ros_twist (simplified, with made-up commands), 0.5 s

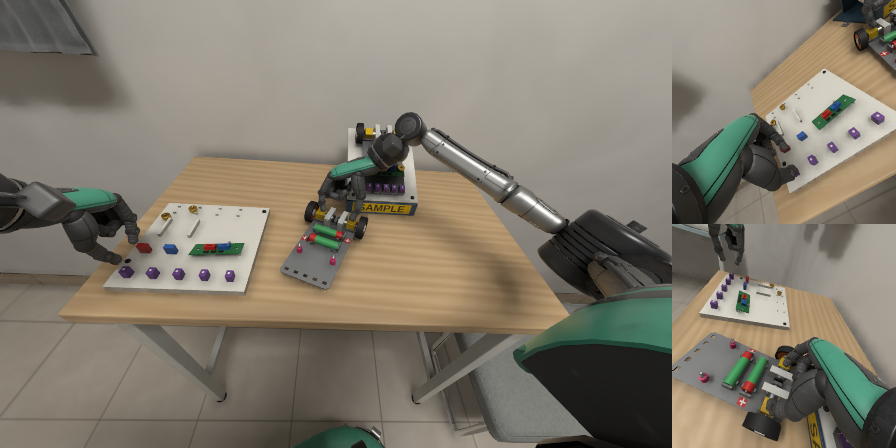R 522 -229 901, -24 23 -94, 70 71 0, 37, tips 16 11 124, 15 83 125, 6 43 75, -10 40 66, -21 39 59. L 515 157 938, 0 -1 -100, -90 44 -1, 14, tips 15 -26 124, 15 -67 125, 6 -43 74, -10 -40 66, -22 -39 60. Base. Head -24 34. Camera 155 -35 1254, 64 -34 -69, -40 -91 7

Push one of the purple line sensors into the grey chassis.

right_twist: {linear: {x: 0.000, y: 0.000, z: 0.000}, angular: {x: 0.00, y: 0.00, z: 0.00}}
right_gripper: {position: 0.034}
right_thumb: {thumb_x: 0.000, thumb_y: 0.000, thumb_z: 0.000}
right_index: {index_x: 0.000, index_y: -0.001, index_z: 0.002}
right_middle: {middle_x: 0.000, middle_y: 0.000, middle_z: 0.000}
right_ring: {ring_x: 0.000, ring_y: 0.000, ring_z: 0.000}
right_little: {little_x: 0.000, little_y: 0.000, little_z: 0.000}
left_twist: {linear: {x: 0.006, y: 0.036, z: -0.038}, angular: {x: 0.01, y: 0.00, z: 0.04}}
left_gripper: {position: 0.014}
left_thumb: {thumb_x: 0.000, thumb_y: 0.000, thumb_z: 0.000}
left_index: {index_x: 0.000, index_y: 0.000, index_z: 0.000}
left_middle: {middle_x: 0.000, middle_y: 0.000, middle_z: 0.000}
left_ring: {ring_x: 0.000, ring_y: 0.000, ring_z: 0.000}
left_little: {little_x: 0.000, little_y: 0.000, little_z: 0.000}
cmd_vel: {linear: {x: 0.000, y: 0.000}, angular: {z: 0.000}}
head: {pan: 0.00, tilt: 0.00}
